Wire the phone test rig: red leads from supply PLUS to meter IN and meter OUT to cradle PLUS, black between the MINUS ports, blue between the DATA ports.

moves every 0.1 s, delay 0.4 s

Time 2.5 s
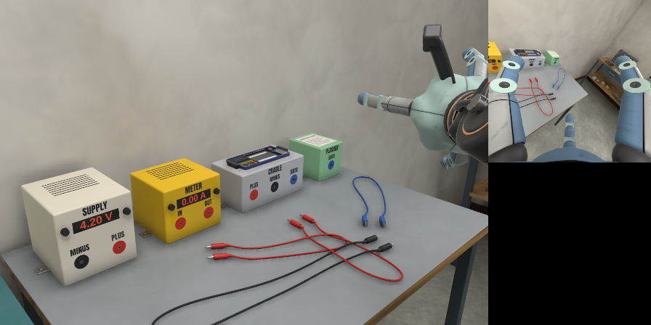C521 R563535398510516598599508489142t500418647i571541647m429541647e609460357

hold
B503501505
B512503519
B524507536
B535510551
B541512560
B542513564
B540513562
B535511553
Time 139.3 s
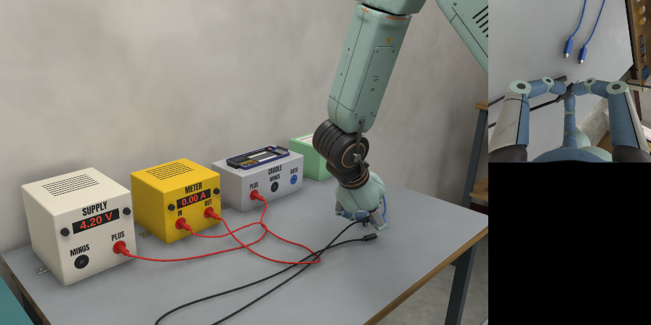C521 R569612466539579547592470475011t500486632i510507632m489507632e564481416

R480497504503470500500t500503498i501501501m505494495
R476498502503469500500t500504497
R473498500503468501500i500500501m506493494
R471498498503468501500t500505497i498499499m507493493
R472499494502468501500
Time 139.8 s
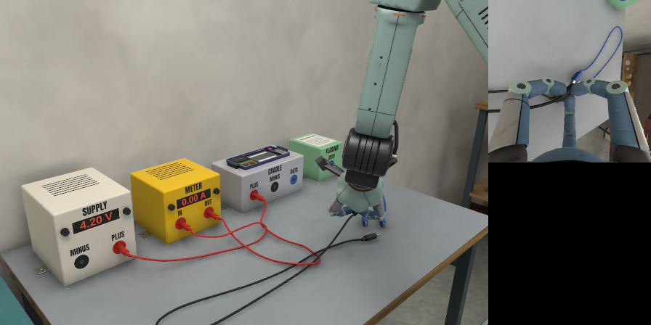C521 R560610472507574566590466529010t500486632i510506631m489507632e568479416

R472499492502468501500
R473498490502467502500i499499500m506493494
R473499488501467502500
R471499487501466502500
R469499485501466501500
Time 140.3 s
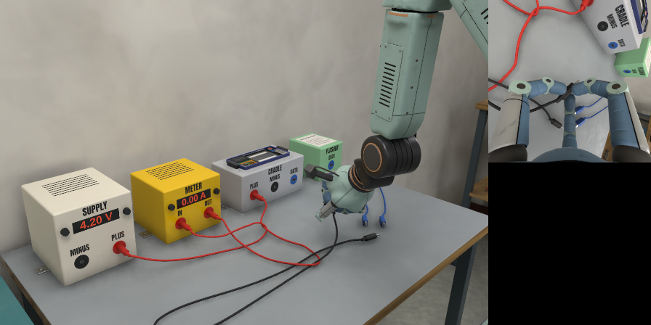C521 R546609471471571564563465569010t500486632i510506631m489507632e571479419

R466499482500466501500
R463499480500466501500
R459500477500467501500i500501501
R454500474500467501500
R452500473500470501500
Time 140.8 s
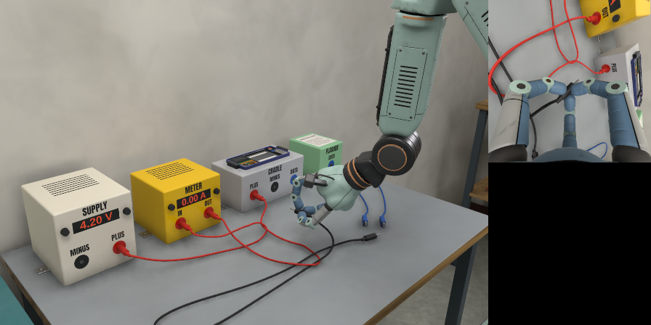C521 R529609463437569536513464592010t500486632i510505631m489507632e575480423

R453500472500475501500
R454499473500481500500
R454499473500487500500
R456500474500492501500
R458500475500495501500i501500500
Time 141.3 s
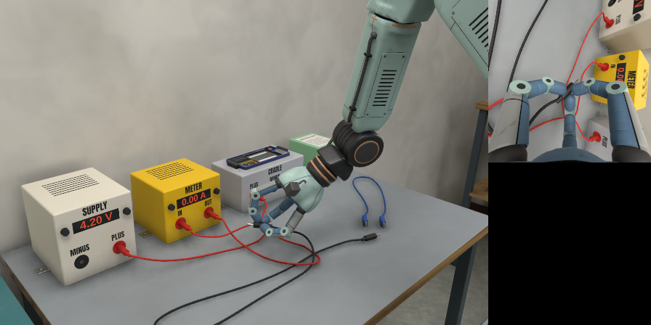C521 R506609448427568494459464583010t500486632i510506631m489507632e568485425

R457500476500496501500i500499500
R458501476500497500500t500504498i502500501m504494496
R460501477500498500500i500500501m505494495
R461501479t500505497i499500500m506493494
R461501480500499501500i498499499m507493494
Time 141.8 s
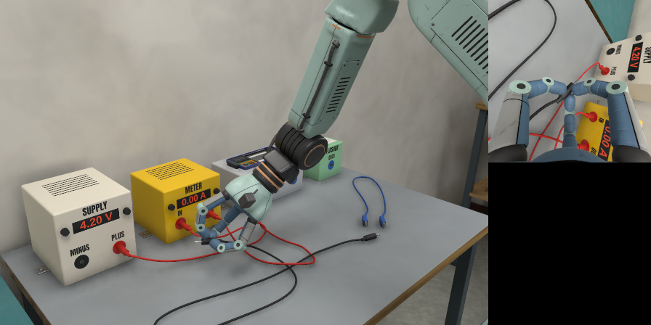C521 R480608432431568477440464571010t500486632i510506631m489507632e553490418

R461501480
R461502480500501500500
R461502480500502500500m506493494
R461502480500504501500
R461503480500505501500
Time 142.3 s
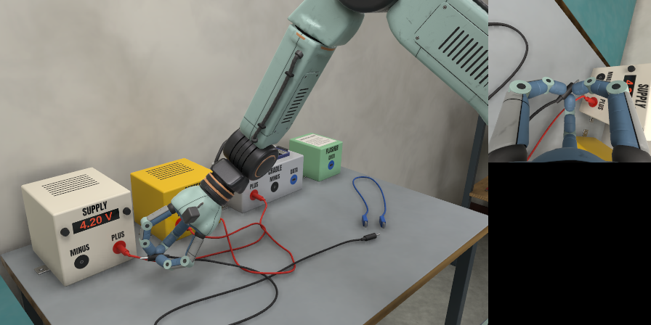C521 R457609420432568474437463569010t500486632i511506632m489507632e542496412

R465503483500506500500
R469503485500507500500
R475503488500506501500i500501500
R481502491500504501500
R490501495500502500500t500504497i502501501m504494495
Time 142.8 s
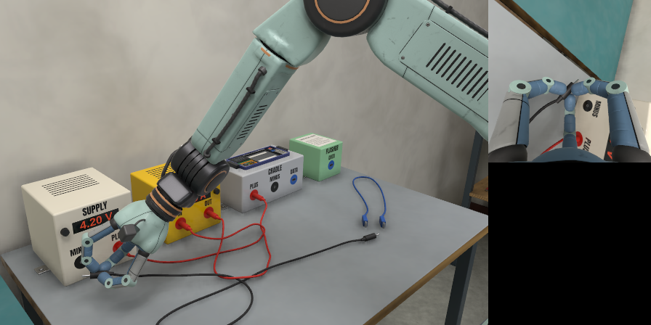C521 R438611410431568477441464572010t500486632i510506631m489507632e534502405

hold
Rt500504498m505494495
hold
hold
hold
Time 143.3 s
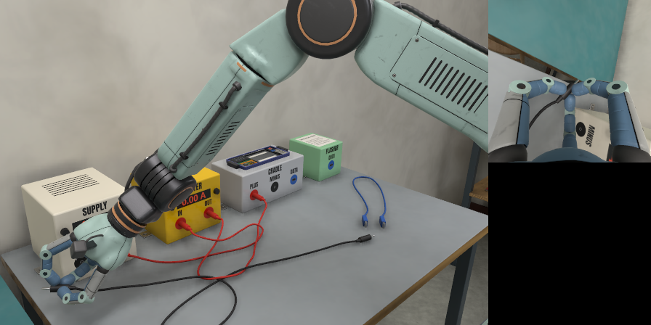C521 R426612404429568483447464577010t500486632i510506631m489507632e529507400

hold
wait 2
R501500502500504500500
R502501503500507500500
R503501504500509500500
R504501505500511500500
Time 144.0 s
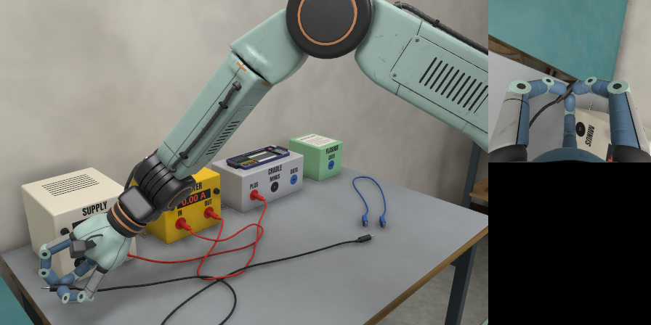C521 R426612404429568484447464577011t500486632i512507632m489507632e529507400

R504501505500512499500
R504502505500512499500
R504502505500511499500
R503501505500510500500
R503501505500510500500
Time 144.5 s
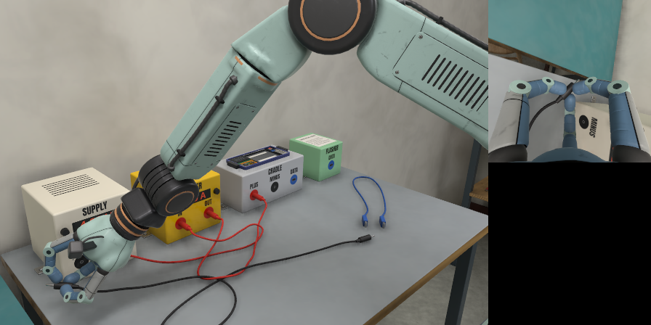C521 R427612406427568493458464583011t500486632i512507632m489507632e529505398

R503501505500510500500
R502501505500510500500
R502501506500511499500
R503502506500512499500
R503502507500512500500
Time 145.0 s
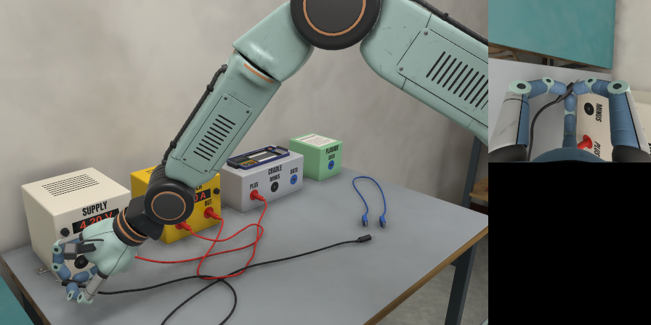C521 R429613410428569508475464590011t500486632i512507632m489507632e529504395

R504502509501514500500
R504502509501516500500
R504503511500519500500t500503498i499500500
R504504513500520500500
R503505513500519500500
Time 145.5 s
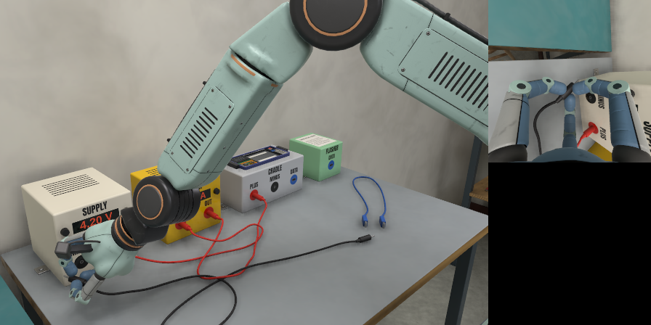C521 R431614413431569522494465593011t500486632i512507632m489507632e528504392

R503504512500518500500
R503503510500515500500
R502502507500511500500
R501501504500506500500
R500501501
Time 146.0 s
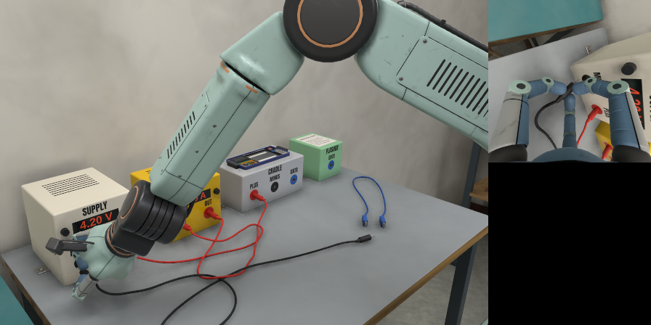C521 R433616420442569544525464590011t500486632i511507632m489507632e525507389

hold
hold
hold
hold
hold
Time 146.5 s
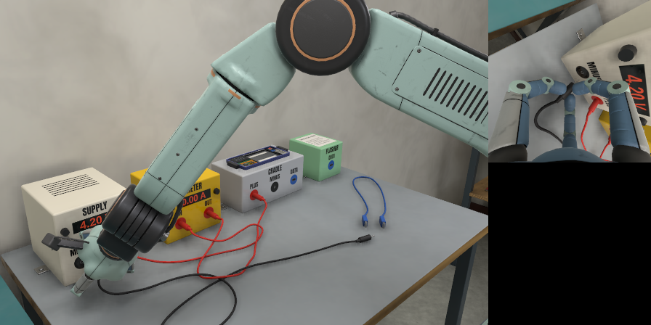C521 R434617424451570553540464584011t500486632i511507632m489507632e524510387

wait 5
R497501502500501500500
R495501504499502499500m504494496
R494502505499503499500
R495502504499503500500
R497502502
hold
hold
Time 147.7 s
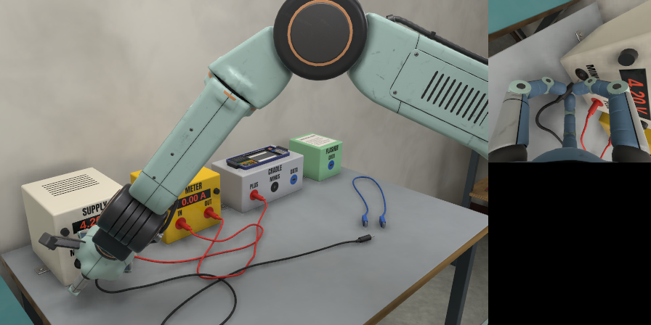C521 R433617425453570553541464584011t500486632i511507632m489507632e523511387

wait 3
R499500501
R499500502
R499500502
R499500502
R499501502
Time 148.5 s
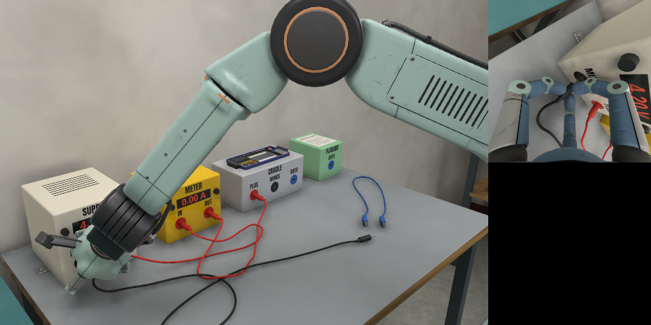C521 R431618426454571554543465583011t500486632i511507632m489507632e522513387

hold
R498500502
hold
hold
Rt500505497i500499500m505494495
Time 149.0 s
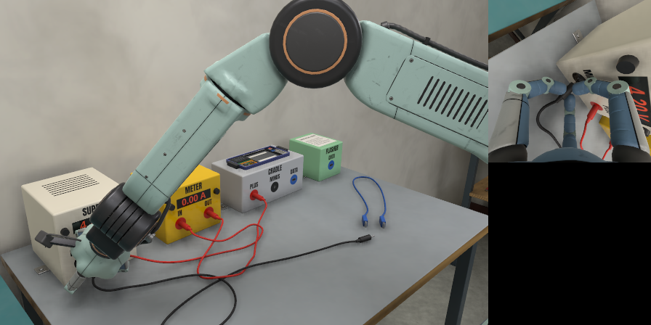C521 R431618427453571554543465583011t500485632i511507632m489506632e522513388

Rm506494495
Rt500506497i499498500
Ri500499500m507494494
hold
Ri500500501
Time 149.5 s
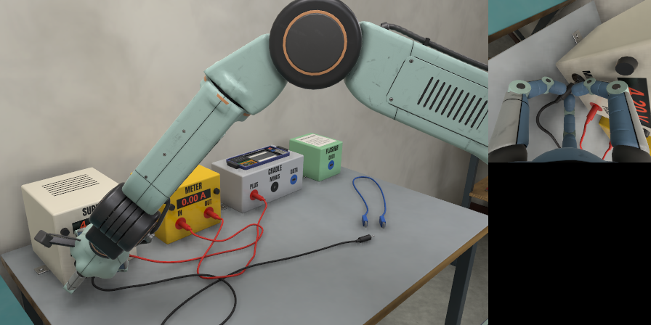C521 R431618427453570554543465583010t500485632i510506631m489506632e522514388

hold
hold
hold
R500500501502499501500t500507495i499500501m508491492
R500500502504498503500t499510493i495497498m512489489
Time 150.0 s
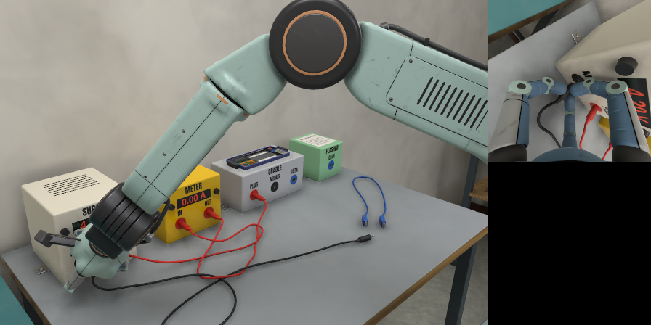C521 R430618427453570554543465583009t500486632i510505630m489507632e522514388

R500500502505499504500t499509494i496499499m510490490
R500500502506500505500t499508495i498500501m509490491
R499500501507500506500t499509493i498500500m510489489
R499500501508500507500t499510492i497499499m512488488
R498500501508500507500t499511492
R498499502508500507500t499510493i497498499
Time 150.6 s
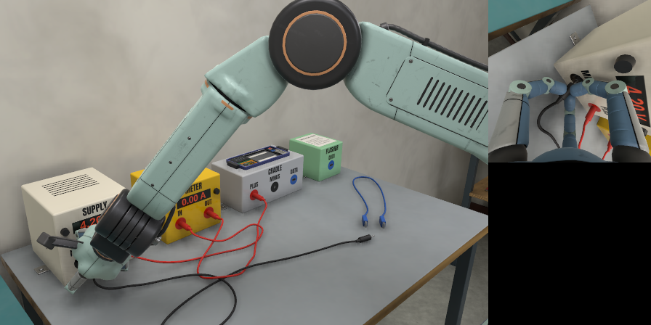C521 R431618428450566556543462582008t500486632i509504629m489507632e522514388

R499499502508500508500t499510493i498499500
R499499502508500508500
R498499502508500507500
R498499502508500507500
R498499502506500505500
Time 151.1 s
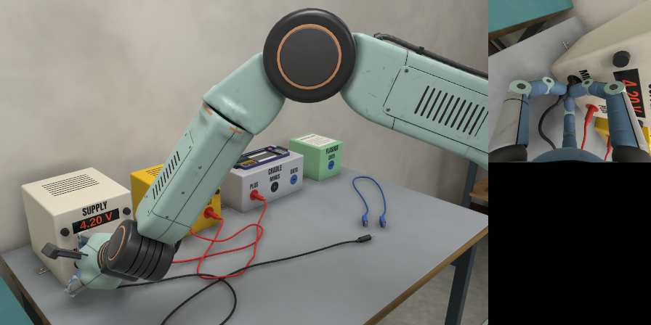C521 R430617428443551564548457577007t500486632i507504629m489506632e520518386

R497499503t499510493i500499500m512488488
hold
hold
Rt499510493i500501500
hold
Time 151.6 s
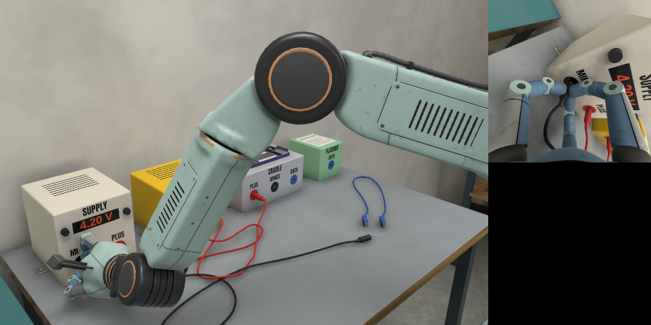C521 R429617429437535570553453571007t500486632i507504630m489506632e518523385

hold
R500499501t499508495m510492492
R501499499t500503498m503496497
R503500497t500499500i501500500m499500500
R506500494t500496500i503501500m497501500
R510502490501500501500t500495500i505502500m495502500
R511503488502500502500
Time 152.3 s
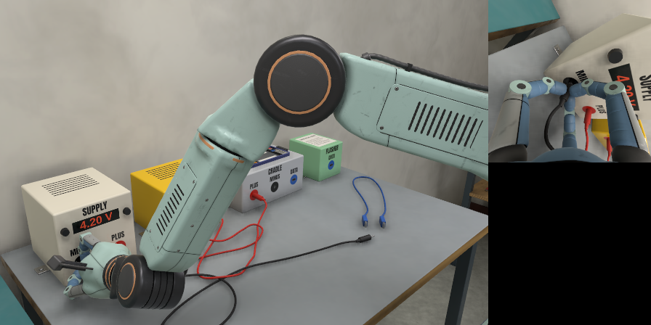C521 R429617429437534570553453571007t500486631i507504630m489507632e517524385

R509503491t500499500i505503501
R506502494i505503501
Rt500500501i504503502
R501500499501500500500
Ri502501501
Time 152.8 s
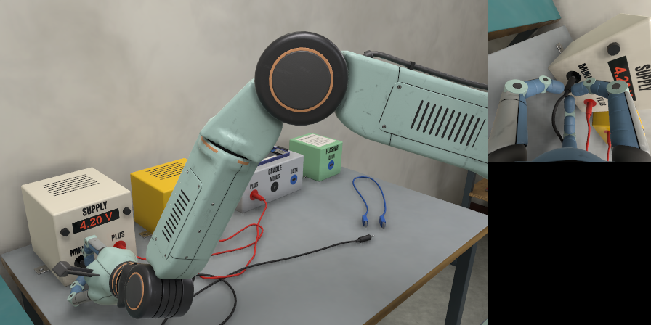C521 R433617424436531570554453570017t500481632i511506630m484509632e517523382

hold
hold
R500501501t500506500i496498501m504498501
hold
Ri496498500m504498500
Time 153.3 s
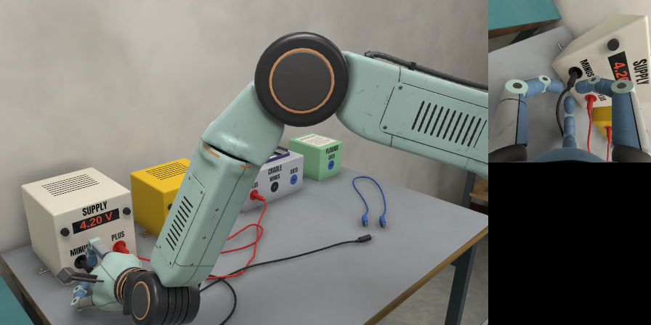C521 R434617423436531571554452569022t500481633i516509632m484509632e517523382

Rt500505500i495497500m505497500
Ri495497500m505497500
Rt500505500m505497500
R499500502t500505500i495497500m505497500
R497499503t500505499i495497499m505497499
R496499504t500500499i495497500m505497500
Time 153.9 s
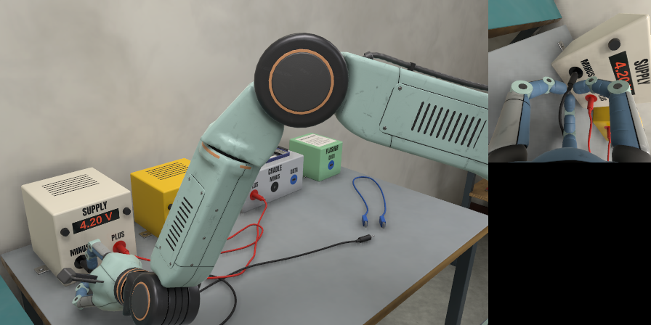C521 R434617424436531571554452569010t500488633i512507633m489506633e517523382

R494498506t500503498i494497496m507497496
R492499508m507497495
R491499510t500505498
R491500511
R491500511
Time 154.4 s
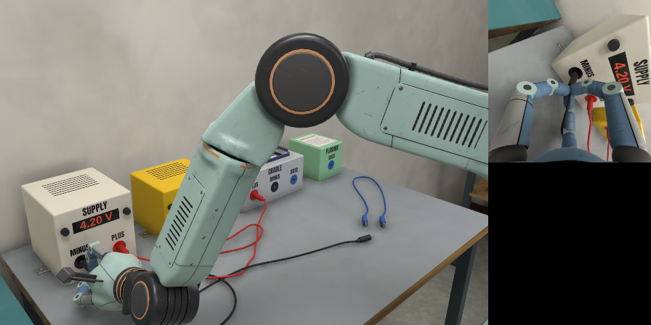C521 R434617424436531571554452569001t500491633i507504634m492503634e517523382

R490500512i494497496m508498496
R491500513t500505498i493496496m509497496
R491500513i492496496m510497496
hold
R493500510t500507498i491495495m511496495
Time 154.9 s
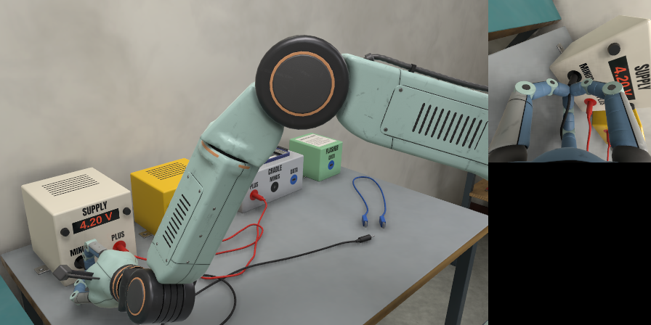C521 R432617425436531570554452570002t500491631i507504632m491503631e517524383

R495500508
R497500506t500508497i490494494m513495494
R498500505i489494493m513495493
R499500505
R499500504t500510495i488493491m514494491
Rt500510494i487493490m515494490
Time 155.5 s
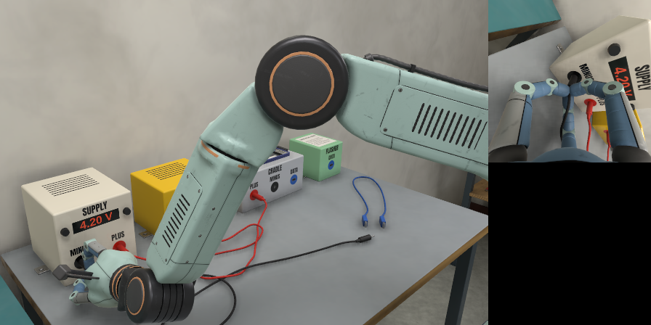C521 R432617425436531570554452570002t500491631i507504632m491503631e517524383

hold
Rt500511493i486492488m516493488
hold
hold
Rt500505496i492495492m510496492
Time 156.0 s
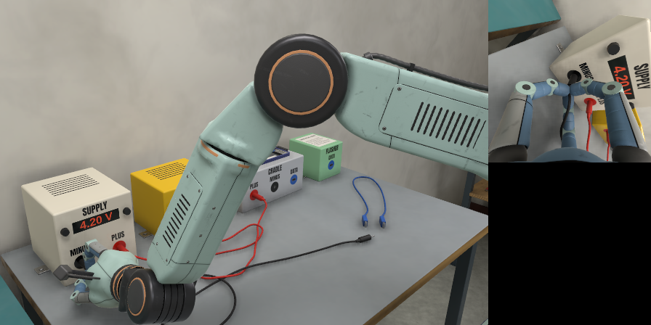C521 R433617425436531571554452569001t500491632i507504633m491503633e517523383

Rt500494500i503502498m498503498
Rt500486502i512507500m490508500
Rt500485503i513508501m488509501
Rt500488502m489508502
Rt500496500m495503501
Rt500500499
hold
R501500499
